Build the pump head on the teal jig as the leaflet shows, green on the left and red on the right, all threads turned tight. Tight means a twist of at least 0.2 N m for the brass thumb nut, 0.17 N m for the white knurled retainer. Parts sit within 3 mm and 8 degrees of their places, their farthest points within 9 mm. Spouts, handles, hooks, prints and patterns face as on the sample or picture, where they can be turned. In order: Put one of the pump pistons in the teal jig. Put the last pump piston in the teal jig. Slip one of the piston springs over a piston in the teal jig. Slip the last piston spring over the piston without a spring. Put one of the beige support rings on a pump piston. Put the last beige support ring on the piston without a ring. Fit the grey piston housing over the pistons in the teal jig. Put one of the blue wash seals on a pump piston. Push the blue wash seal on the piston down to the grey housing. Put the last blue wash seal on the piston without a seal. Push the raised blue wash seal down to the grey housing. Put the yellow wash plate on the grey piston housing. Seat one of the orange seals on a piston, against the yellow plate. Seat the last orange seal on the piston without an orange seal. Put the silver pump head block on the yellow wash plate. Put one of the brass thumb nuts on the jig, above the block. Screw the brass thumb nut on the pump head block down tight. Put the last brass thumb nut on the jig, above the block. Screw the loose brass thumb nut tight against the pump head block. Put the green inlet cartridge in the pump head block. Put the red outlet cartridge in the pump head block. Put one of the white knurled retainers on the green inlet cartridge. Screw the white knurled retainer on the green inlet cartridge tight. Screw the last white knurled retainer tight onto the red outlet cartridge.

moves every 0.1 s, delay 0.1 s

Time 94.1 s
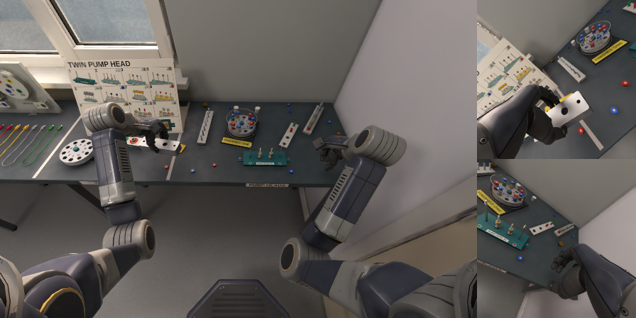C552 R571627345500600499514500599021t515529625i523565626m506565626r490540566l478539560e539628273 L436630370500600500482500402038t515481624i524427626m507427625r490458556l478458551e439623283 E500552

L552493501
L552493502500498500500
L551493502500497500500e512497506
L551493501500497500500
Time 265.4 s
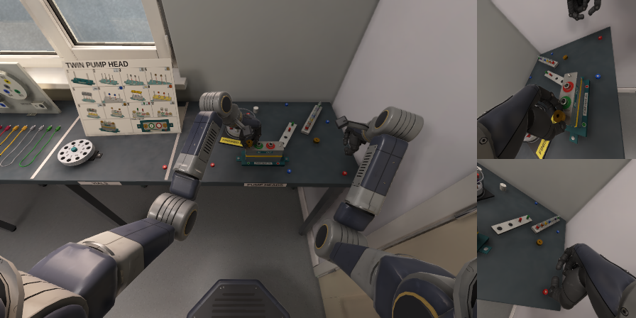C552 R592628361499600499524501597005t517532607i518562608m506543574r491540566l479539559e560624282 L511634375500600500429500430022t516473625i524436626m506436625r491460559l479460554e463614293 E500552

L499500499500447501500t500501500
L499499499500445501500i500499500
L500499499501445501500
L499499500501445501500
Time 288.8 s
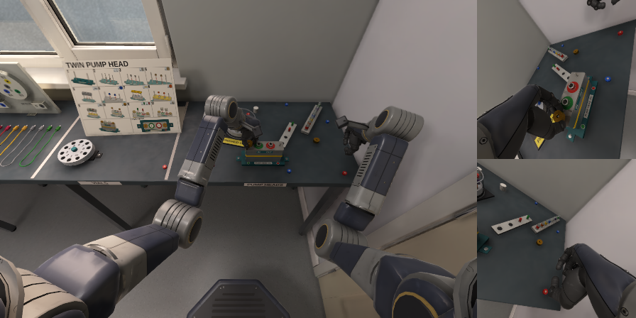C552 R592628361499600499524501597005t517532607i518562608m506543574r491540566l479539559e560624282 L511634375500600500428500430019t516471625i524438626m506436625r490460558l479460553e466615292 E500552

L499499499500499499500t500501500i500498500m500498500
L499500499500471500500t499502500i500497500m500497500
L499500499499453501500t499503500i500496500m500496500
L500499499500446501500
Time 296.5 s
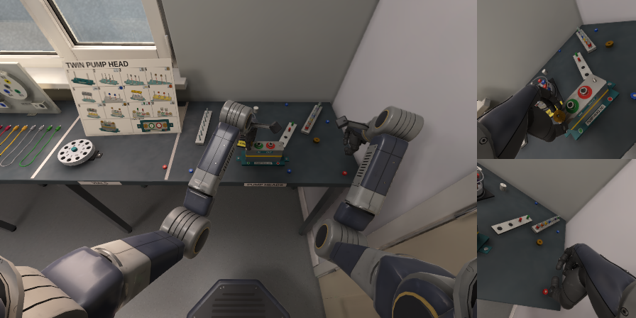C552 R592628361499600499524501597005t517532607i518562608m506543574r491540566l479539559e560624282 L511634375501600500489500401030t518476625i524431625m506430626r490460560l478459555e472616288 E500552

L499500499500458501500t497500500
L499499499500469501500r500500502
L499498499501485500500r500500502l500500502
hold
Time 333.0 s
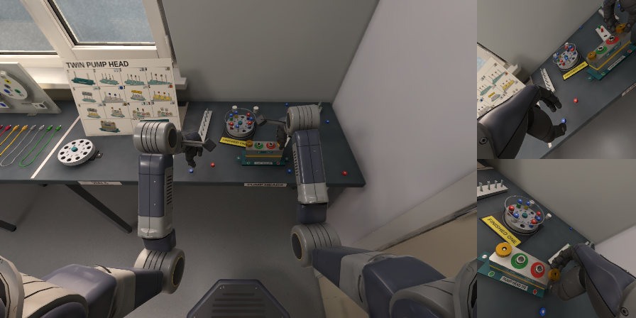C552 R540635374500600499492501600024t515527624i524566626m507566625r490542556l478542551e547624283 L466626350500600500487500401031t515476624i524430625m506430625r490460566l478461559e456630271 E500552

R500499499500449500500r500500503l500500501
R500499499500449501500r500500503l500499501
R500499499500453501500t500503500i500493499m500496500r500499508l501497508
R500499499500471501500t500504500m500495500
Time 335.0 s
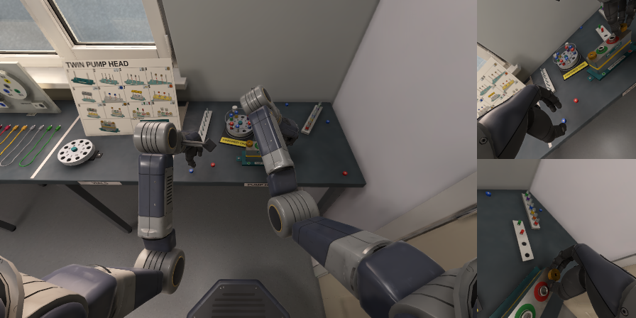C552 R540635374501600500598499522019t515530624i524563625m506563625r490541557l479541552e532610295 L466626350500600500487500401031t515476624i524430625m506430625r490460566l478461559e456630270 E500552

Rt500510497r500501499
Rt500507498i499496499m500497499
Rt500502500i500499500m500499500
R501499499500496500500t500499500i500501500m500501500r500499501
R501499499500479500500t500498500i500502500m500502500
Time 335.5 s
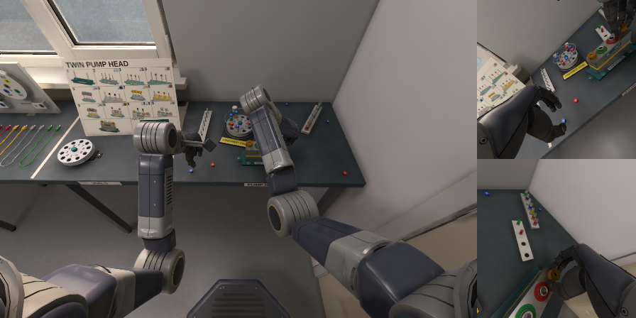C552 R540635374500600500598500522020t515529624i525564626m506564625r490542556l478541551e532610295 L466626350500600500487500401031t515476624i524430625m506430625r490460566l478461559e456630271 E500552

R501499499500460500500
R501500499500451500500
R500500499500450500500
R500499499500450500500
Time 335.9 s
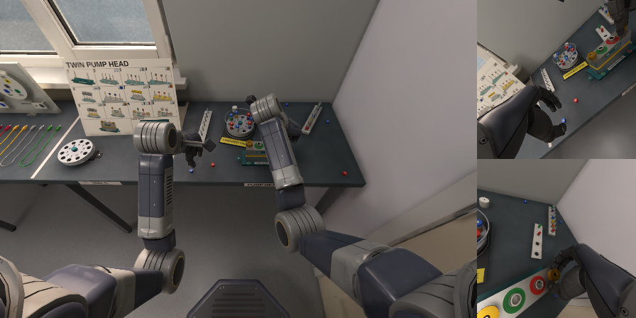C552 R540635374500600500569500572023t515527624i524565626m506566625r490541557l478541551e540621286 L466626350500600500487500401031t515476624i524430625m506430625r490460566l478461559e456630271 E500552

R500499499500450500500i500501500r500500502l500500502
R500500499500450500500m500501500r500500503l500500503
R501500499500450500500r500499504l500499503
R501499499500450501500r500499504
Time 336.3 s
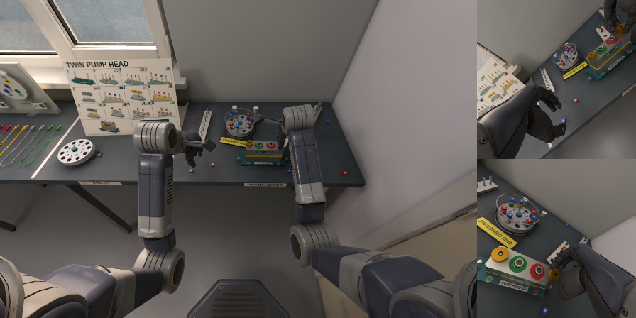C552 R540635374500600499502501600024t515527624i524566626m506566625r490541559l478541553e548624283 L466626350500600500487500401031t515476624i524430625m506430625r490460566l478461559e456630271 E500552

R500499499500450501500i499500500l500500502
R500500499500450500500r500500502l500500502
R500499499500453500500t500503500i499495500m500496500r500500504l501499505
R500499499500471501500t500504500m500495500
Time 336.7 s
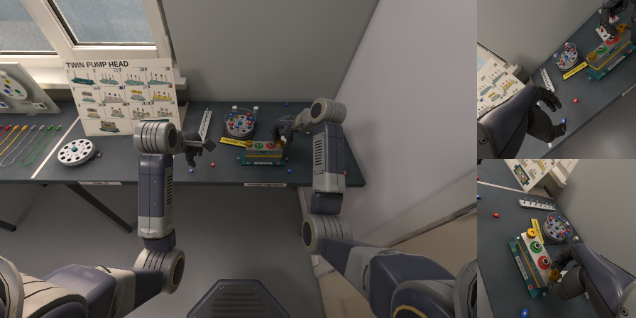C552 R540635374501600500440501580024t515527624i524566626m506567625r490540563l478541555e553620288 L466626350500600500487500401031t515476624i524430625m506430625r490460566l478461559e456630271 E500552

R500499499500493501500i500494500m500495500
R500499498500519500500t500501500i500498500m500499500
R500500498500540500500t500505499i500496499m500498499r500500499e484516479
R500500499500549500500t501509498i499495498m500496498r500500497l500500497
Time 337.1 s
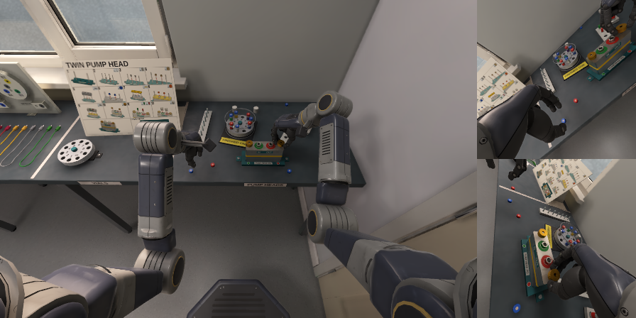C552 R540635374500600500430500571020t515528624i524563626m506564626r490540566l479539559e555619290 L466626350500600500487500401031t515476624i524430625m506430625r490460566l478461559e456630271 E500552

R500500499500550500500t502512497i499494498m500494497
R500500499500550500500t502511497r500500497
R500499499500550499500t502511497i499493498m500493498r500500497l501501498
R500499499500551499500m500493498r500500497l501501498
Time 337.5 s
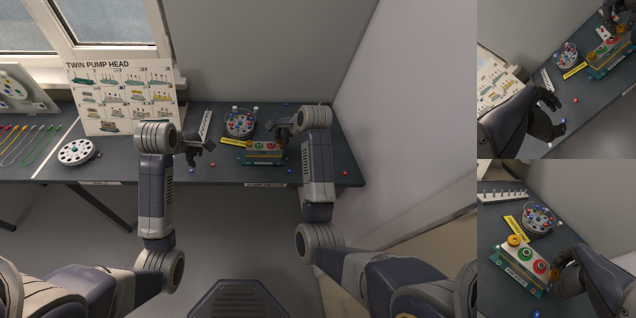C552 R540635374499600500506500600018t515530624i524563626m506564625r490540563l479539556e545624282 L466626350500600500487500401031t515476624i524430625m506430625r490460566l478461559e456630271 E500552

R500499499500551500500i498492498r500500497l501501498
R501499499500550500500t502511497r500500497l500500498
R501499499500550500500
R500499499500551499500r500501498l500500498
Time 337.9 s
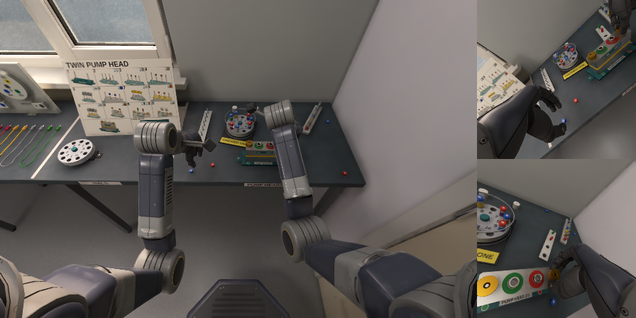C552 R540635374499600500566501575018t515530624i524562626m506563626r490540560l479541554e539620286 L466626350500600500487500401031t515476624i524430625m506430625r490460566l478461559e456630271 E500552

R500499498500547499500t501509498i499494498m500495498
R500499498500529500500t500503499i500498499m500498499r499500500l501500500
R501499498500506500500t500499500i500501500m500501500r500499501l500500501
R501499499500480500500t500498500i500502500m500502500
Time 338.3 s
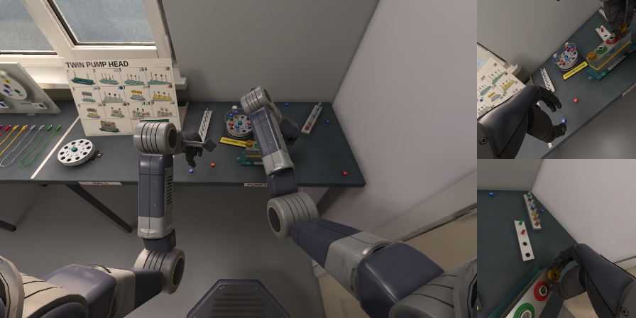C552 R540635374500600500597500522019t515529624i524563626m506563626r490540558l479540552e531610295 L466626350500600500487500401031t515476624i524430625m506430625r490460566l478461559e456630270 E500552

R501499499500460500500t500497500i499503500m500503500
R501499499500452501500
R500499499500450501500i500501500
R500500499501450500500t500501500
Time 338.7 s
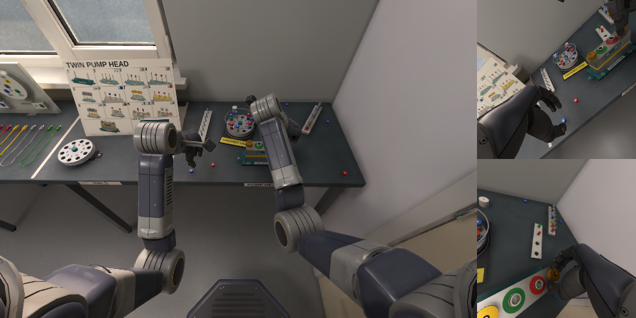C552 R540635374499600499570501572026t515526624i523566626m506566626r491539559l479540553e539620286 L466626350500600500487500401031t515476624i524430625m506430625r490460566l478461559e456630271 E500552

R500500499501450500500i500502500r500500503l501499502
R500499499500450500500i500501500l501498503
R501499499500450500500
R501500499500450500500r500500502l500500502
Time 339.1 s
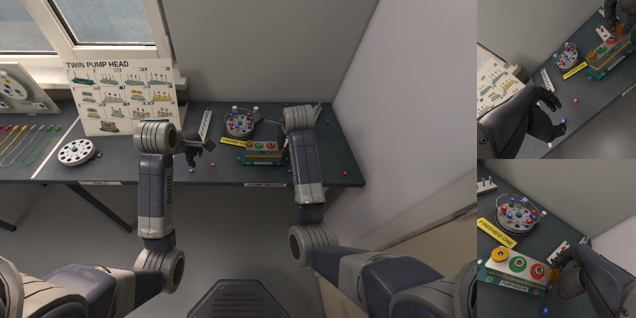C552 R540635374500600499502501600025t515527624i524567626m506567626r491539561l479539556e547624283 L466626350500600500487500401031t515476624i524430625m506430625r490460566l478461559e456630271 E500552

R501499499500450500500r500500502l500500502
R500499499500449501500
R500499500500453501500r500500502l500500502
R500499499501471501500
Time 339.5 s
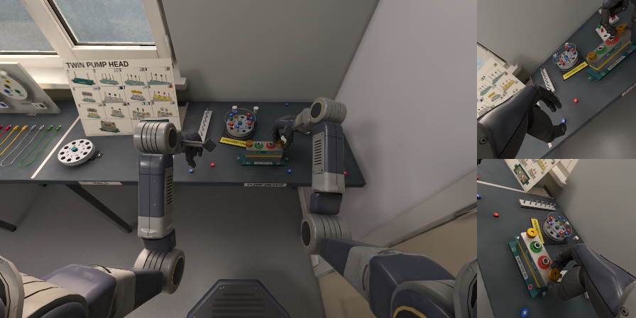C552 R540635374500600499440501580025t515527624i524567626m506567626r491539563l479539558e552620289 L466626350500600500487500401031t515476624i524430625m506430625r490460566l478461559e456630271 E500552

R500499498501489500500
R499499498500498500500r499501501l500500501
hold
Rt500504500i500494499m500495499
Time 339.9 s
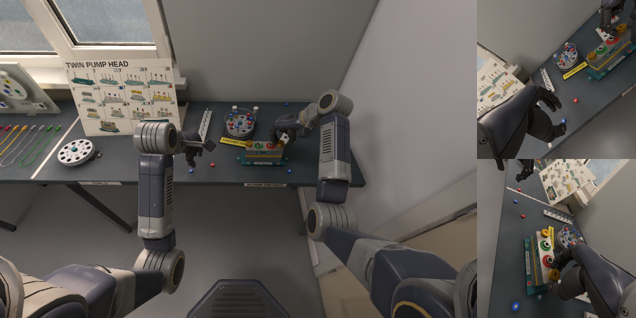C552 R540635374500600500421500561025t515527624i524567626m506567626r490539565l479539559e555617292 L466626350500600500487500401031t515476624i524430625m506430625r490460566l479461559e456630271 E500552

Rt500505500i500493499m500494499
R500500499500504500500m500494500
R500500499500522500500t500502500i500499500m500499500
R500500499500540500500t500507498i499498499m500498498r500500499l500500499
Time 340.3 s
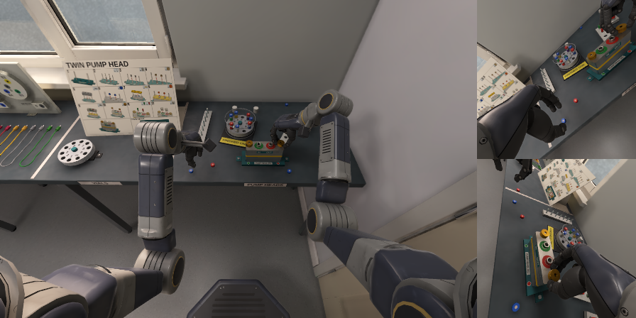C552 R540635374500600500425500567020t515528625i524563626m506564626r490540566l479539560e554619290 L466626350500600500487500401031t515476624i524430625m506430625r490460566l479461559e456630271 E500552

R500500498500548500500t501511496i499496498m500496497r500500497l501500497
R500499499500550500500t502512496i499495498m500495497
R500499500500550500500m499494498r500500497l501501497
R500499499500550500500t502510498r500500497l501501497
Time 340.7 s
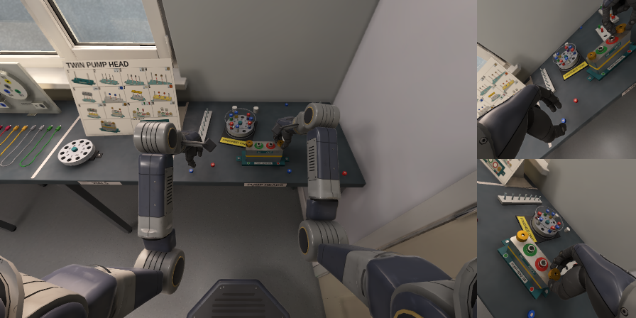C552 R540635374499600500487500599019t515530624i524563625m507564625r490540563l479539557e547624283 L466626350500600500487500401031t515476624i524430625m506430625r490460566l479461559e456630271 E500552

R500499499500550499500
R500499499500551499500r500501497l500500498
R501499499500551500500
R501499499500551500500r500501497l500500498
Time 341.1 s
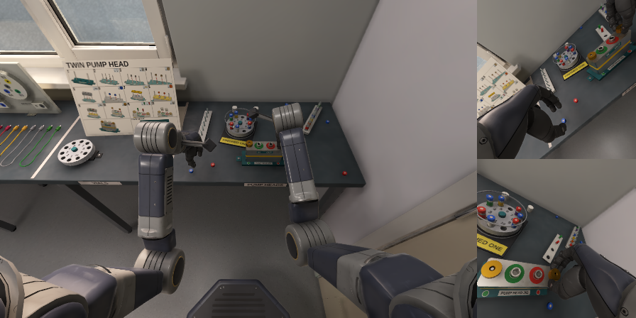C552 R540635374500600500551500586018t515530624i524563625m506564625r490540560l479540554e541622284 L466626350500600500487500401031t515476624i524430625m506430625r490460566l479461559e456630271 E500552

R501499499500550499500
R501499499500547499500t501506498i499496499m500497499
R501498499500529500500t500502500i500499500m500499500r500500501l500500501
R501498499500506500500t500499500i500501500m500501500
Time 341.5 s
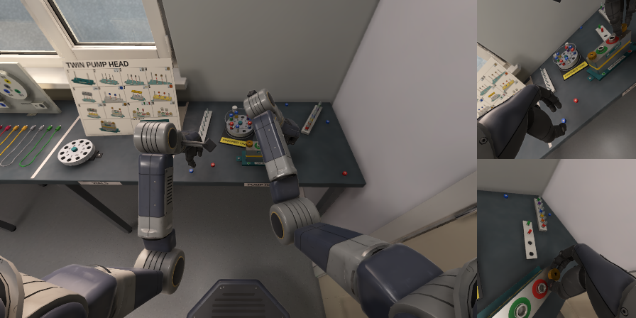C552 R540635374500600500597500524019t515530624i524563625m506564625r490541557l479540552e531610295 L466626350500600500487500401031t515476624i524430625m506430625r490460566l479461559e456630271 E500552

R501499498501480500500t500498500i500502500m500502500
R501499498501460500500i500502500
R501499499500451500500
R500500499500450500500
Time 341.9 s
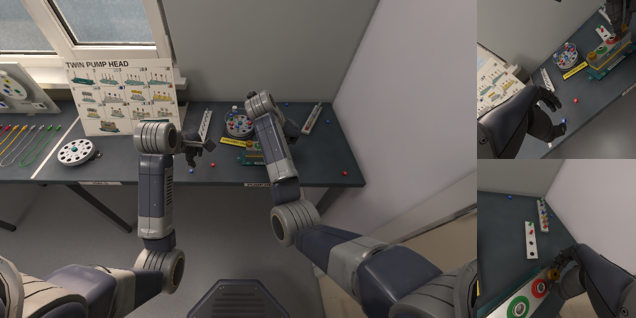C552 R540635374500600500582500558023t515527624i524566625m506566625r490541559l478540554e537618288 L466626350500600500487500401031t515476624i524430625m506430625r490460566l479461559e456630271 E500552

R500500499500450500500r500500501l500500501
R500500499500450500500r500500502l500500502
R500499499500450500500
R501499499500450500500r500500502l500500502
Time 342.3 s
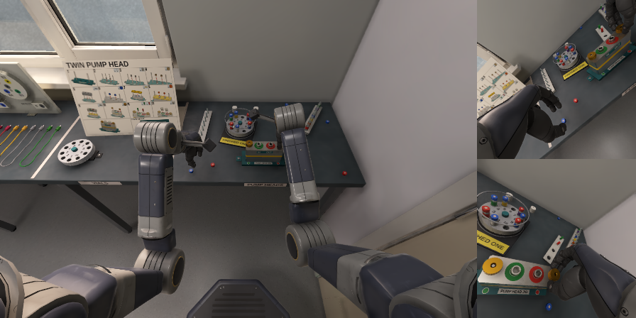C552 R540635374500600500520500598023t515528624i524566625m506566625r490541560l478540555e545624282 L466626350500600500487500401031t515476624i524430625m506430625r490460566l479461559e456630271 E500552

R501499499500450501500r500500502
R500499500500450501500r500500502
R500500499500450500500m500501500r500500502l501499502
R500500499500453500500t500504500i499496500m501496500r500500504l501499503
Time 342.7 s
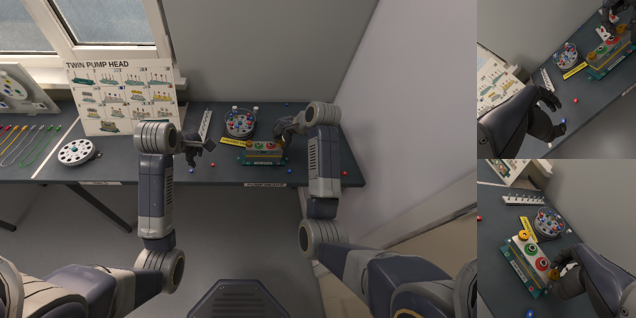C552 R540635374500600500448501585024t515527624i524566625m506566625r490541562l478540556e553620289 L466626350500600500487500401031t515476624i524430625m506430625r490460566l479461559e456630271 E500552

R500499499500470501500t499500500i499495500m501495500
R500499499500493501500i499495500m500495500
R500499498500520500500t500503499i500499499m500499499
R500499498500540500500t501509498i500498499m500498498r500500499l500500499
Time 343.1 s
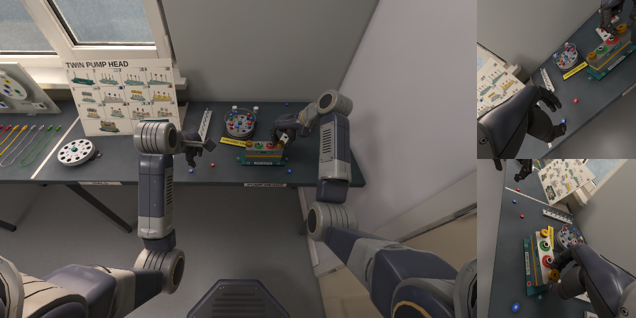C552 R540635374500600499425500566021t515527625i524563626m506563626r490541566l479539559e554619290 L466626350500600500487500401031t515476624i524430625m506430625r490460566l479461559e456630270 E500552

R500499498500549500500t502513497i499496499m500496498r500500497l501500497
R500499499500550500500i499495499m499494498e480511483
R500499500500550499500i499494498m499493497r500500497l501501497
R500499500500550499500r500500497l501500497
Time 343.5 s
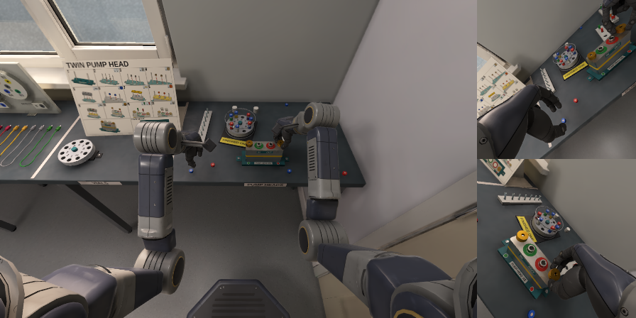C552 R540635374499600499478500598019t515530624i524564626m506565626r490541564l479539557e548623284 L466626350500600500487500401031t515476624i524430625m506430625r490460566l479461559e456630271 E500552

R500499499500551500500l500500498
R500499499501551500500r500500497l500500498
R501499499500550499500
R501499499500550499500m500495498r500501497l500501498
